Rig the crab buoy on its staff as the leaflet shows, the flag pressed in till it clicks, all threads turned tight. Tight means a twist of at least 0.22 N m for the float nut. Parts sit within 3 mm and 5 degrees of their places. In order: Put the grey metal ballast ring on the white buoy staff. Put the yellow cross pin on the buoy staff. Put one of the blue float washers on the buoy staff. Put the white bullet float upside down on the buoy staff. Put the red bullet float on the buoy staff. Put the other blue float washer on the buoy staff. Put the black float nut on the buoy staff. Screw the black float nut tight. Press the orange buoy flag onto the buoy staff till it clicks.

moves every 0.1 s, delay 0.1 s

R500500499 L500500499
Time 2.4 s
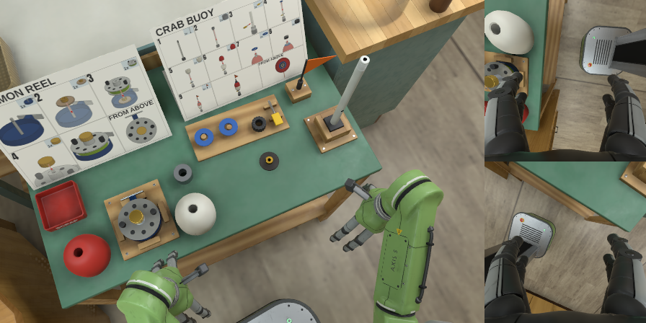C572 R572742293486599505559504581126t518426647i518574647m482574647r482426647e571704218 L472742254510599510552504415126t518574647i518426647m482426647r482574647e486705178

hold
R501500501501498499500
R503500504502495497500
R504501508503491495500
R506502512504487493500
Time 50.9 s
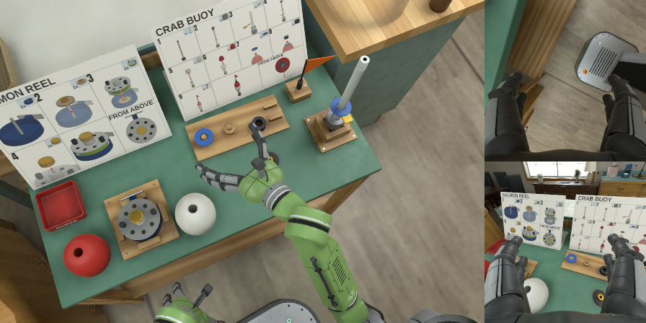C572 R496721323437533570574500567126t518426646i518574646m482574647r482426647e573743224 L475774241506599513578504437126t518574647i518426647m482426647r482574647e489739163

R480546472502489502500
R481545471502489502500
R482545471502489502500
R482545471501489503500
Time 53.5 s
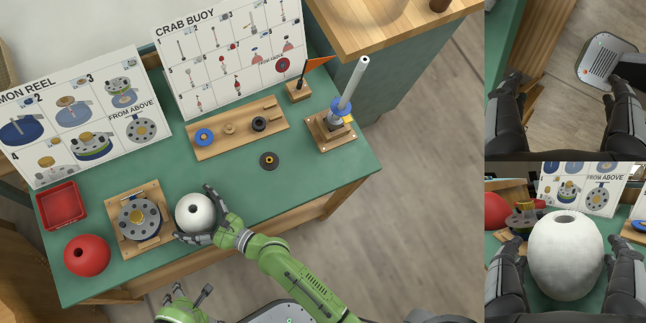C572 R472779304417526549551500586126t518426646i518574646m482574647r482426647e578751219 L475774241506599513578504437126t518574647i518426647m482426647r482574647e489739163

hold
R501500500
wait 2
Rr500501500
hold
Rt500503500i500496500m500497500r500503500
Rt500509500i500491500m500492500r500509500
Rt500512500i500487500m500488500r500513500
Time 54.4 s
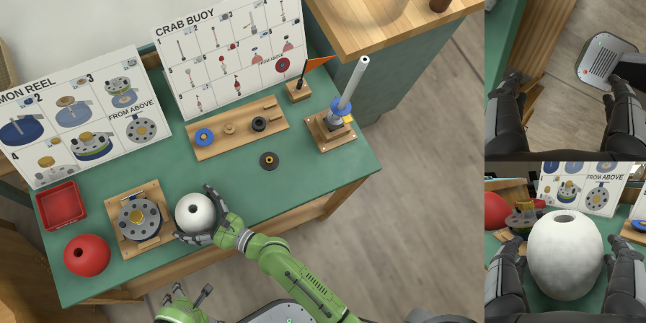C572 R473779304417526549551500586124t518430647i518569647m482570647r482429647e578751219 L475774241506599513578504437126t518574647i518426647m482426647r482574647e489739163

Rt500511500i500488500m500489500r500512500
Rt500508500i500489500m500489500r500499501
R500499501500500500500t500506500i500495500m500502500
Rt500503500i500496500m500504500r500498501
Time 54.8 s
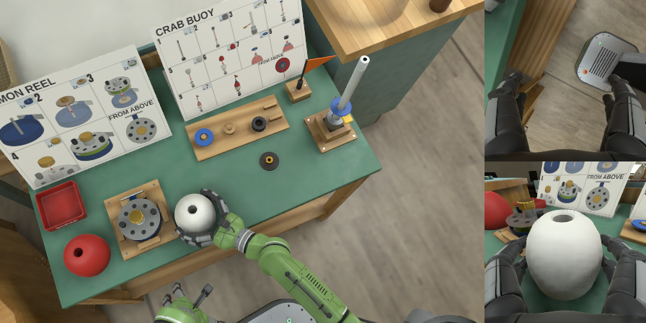C572 R473779304417526549551500586100t518441647i518557647m482559647r482432646e578751219 L475774241506599513578504438126t518574647i518426647m482426647r482574647e489739163

Rt500509503i500477501m500476501r500530503
Rt500526502i500452493m500448495r500556497
R501500499t500542497i500436482m500433484r500569487
Rt500543496m500436485r500565488
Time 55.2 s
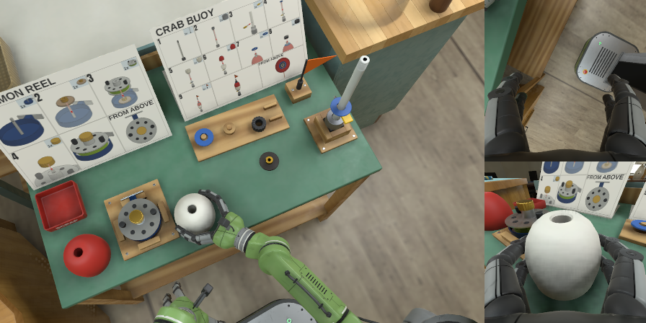C572 R472779304417526549551500586093t519443648i518552647m482557647r482439648e578751219 L475774241506599513578504437126t518574647i518426647m482426647r482574647e489739163

Rm500436484
Rt500541496r500563488
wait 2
R501487500
R502474500501501499500
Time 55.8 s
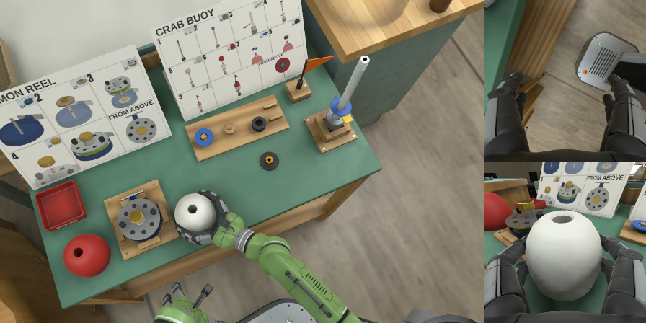C572 R472779304417526549551500586092t519444648i518552647m482557647r482440648e578751219 L475774241506599513578504438126t518574647i518426647m482426647r482574647e489739163

R504464502504502498500
R508465503506504496500
R512466506510506493500
R516468508514508490500
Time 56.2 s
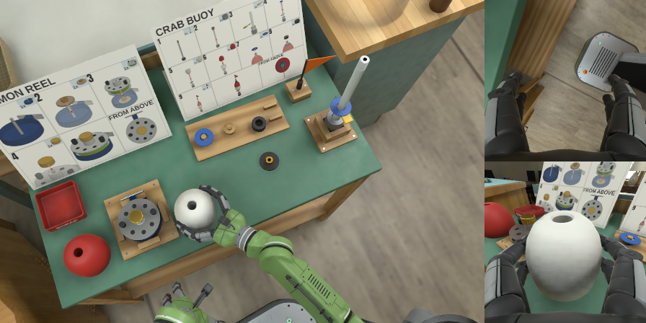C572 R476764306421526556555490583092t519444648i518552647m482557647r482440648e580748217 L475774241506599513578503437126t518574647i518426647m482426647r482574647e489739163

R522469511519511486500
R526469513522514483500
R528469515523515480500
R529470515523516478500
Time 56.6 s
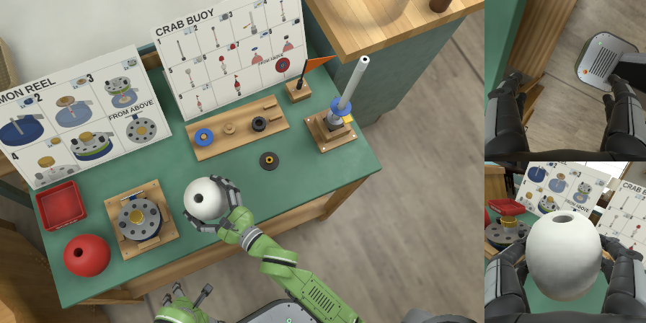C572 R484753310436525572561460568092t519444648i518552647m482557647r482440648e583746216 L475774241506599513578503437126t518574647i518426647m482426647r482574647e489739163

R530470516522516477500
R530470516521516476500
R529470516519516475500
R528471515517516473500
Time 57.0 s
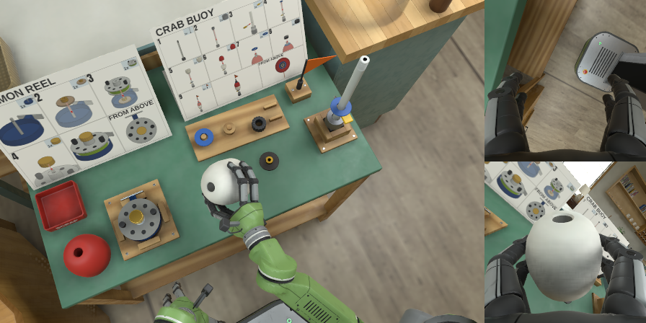C572 R497740317460517590553424538092t519444648i518552647m482557647r482440648e583746217 L475774241506599513578504437126t518574647i518426647m482426647r482574647e489739163

R529471516516516472500
R529472516514516471500
R529472516512516471500
R528472516511515470500
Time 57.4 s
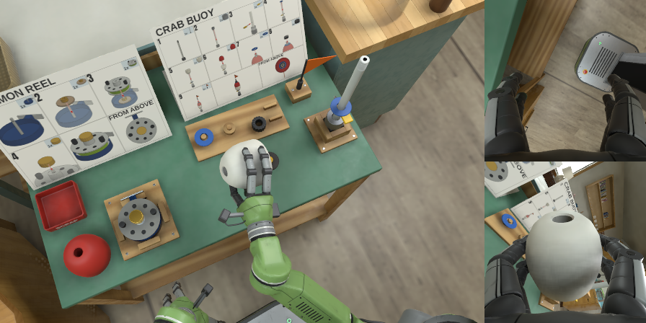C572 R511727325489506599519402508092t519444648i518552647m482557647r482440648e578746221 L475774241506599513578504437126t518574647i518426647m482426647r482574647e489739163

R529472517509515469500t499540496i501438482m501435484r501562489
R529472517507516469500
R530471516506516469500
R529471516504516469500
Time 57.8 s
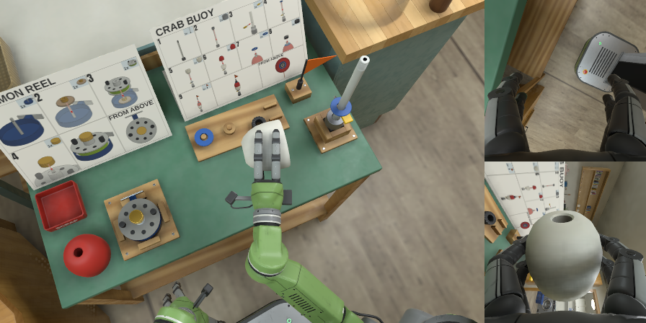C572 R522716331509496600482402498092t519444648i518552647m482557647r482440648e573746224 L475774241506599513578504437126t518574647i518426647m482426647r482574647e489739163

R530471516503515469500
R530471516501515469500
R530471516499515469500
R529472516497515469500i501438482m501435484r501562489
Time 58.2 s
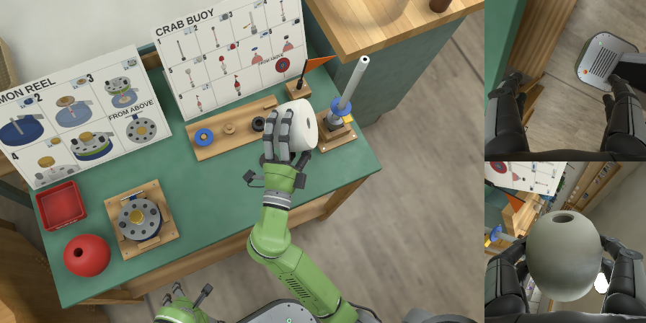C572 R535704338526485595441420503092t519444648i518552647m482557647r482440648e568744229 L475774241506599513578504437126t518574647i518426647m482426647r482574647e489739163

R529471516496515470500i501438482m501435484r501562489
R530470516494515470500i501438482m501435484r501562489
R530471516492515470500i501438482m501435484r501562489
R530471516491515471500i501438482m501435484r501562489
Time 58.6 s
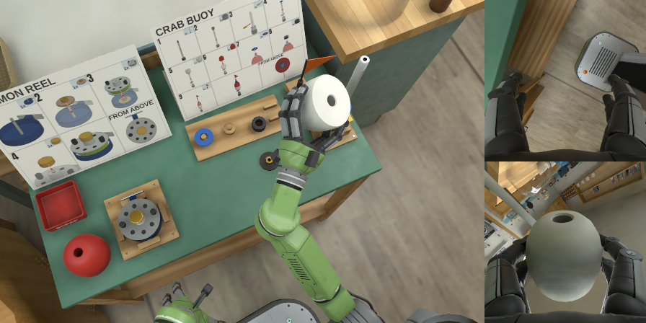C572 R548692345538478590415453524092t519444648i518552647m482557647r482440648e565741235 L475774241506599513578504437126t518574647i518426647m482426647r482574647e489739163

R528472514490514473500i501438482m501435484r501562489
R525475512490513476500i501438482m501435484r501562489
R519481509492510482500i501438482m501435484r502561489
R514487506494507488500i501438482m501435484r502561489
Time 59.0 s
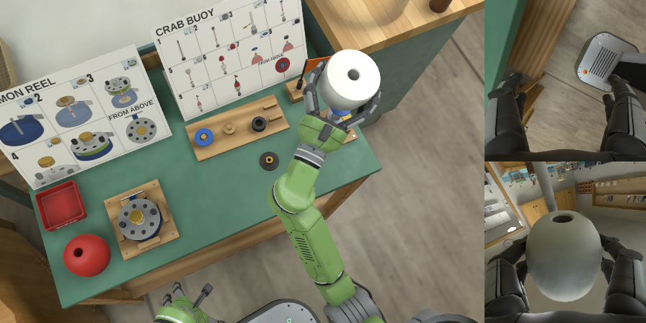C572 R559682351546474585411491545092t519444648i518552647m482557647r482440648e563737241 L475774241506599513578504437126t518574647i518426647m482426647r482574647e489739163

R507493503496503494500i501438482m501435484r502561489
R503496500t499539496i501438482m502435484r502561489
R500498498500500500500i502438482m502435484r502561489
R500499498i502438482m502435484r502561489
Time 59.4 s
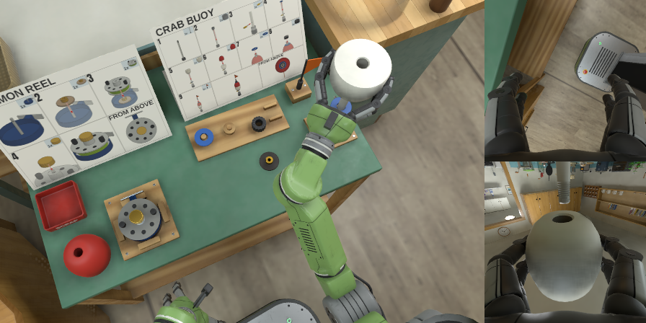C572 R562679353548475584413500549092t519444648i518552647m482557647r482440648e563736242 L475774241506599513578504437126t518574647i518426647m482426647r482574647e489739163

R501498500i502438482m502436484r502561489
R504490505i502439483m502436485r502560490
R507482512500500501500t499538497i502439483m502436485r502560490
R512485522i502439483m502436485r502559490
